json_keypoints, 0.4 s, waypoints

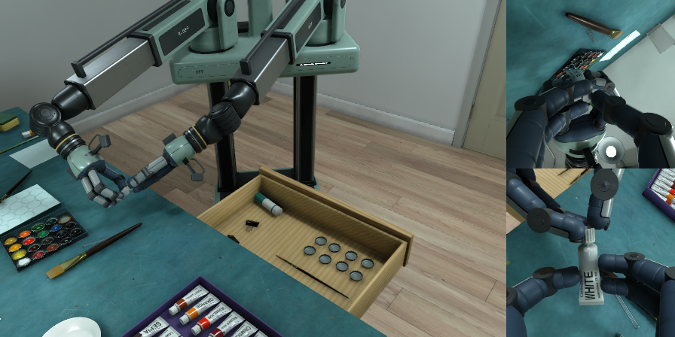R 655 -362 178, 40 63 -66, 91 -16 39, 16, tips 0 -18 129, 12 14 131, -12 16 130. L 644 -326 213, 38 -84 -39, 80 9 60, 0, tips 0 9 145, 12 -6 146, -12 -9 146. Camera 1404 -72 734, -83 1 -55, 5 100 -5
{"right": {"points": [607.4, -438.1, 258.1, 638.5, -359.1, 171.4, 671.0, -364.7, 185.4], "thumb": [0.0, -17.8, 129.4], "index": [11.5, 14.1, 130.6], "middle": [-11.5, 16.1, 130.2]}, "left": {"points": [597.6, -225.5, 260.4, 651.8, -324.9, 219.2, 635.8, -326.6, 207.3], "thumb": [0.0, 9.2, 144.8], "index": [11.5, -6.0, 146.1], "middle": [-11.5, -9.3, 145.6]}}

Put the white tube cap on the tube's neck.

{"right": {"points": [607.3, -437.9, 258.4, 645.3, -360.1, 174.7, 664.1, -363.3, 182.8], "thumb": [0.0, -14.7, 127.6], "index": [11.5, 10.6, 128.8], "middle": [-11.5, 13.7, 129.3]}, "left": {"points": [592.0, -234.9, 269.7, 651.4, -326.9, 219.6, 635.7, -328.0, 207.2], "thumb": [0.0, 6.7, 144.5], "index": [11.5, -4.5, 145.1], "middle": [-11.5, -6.3, 144.8]}}
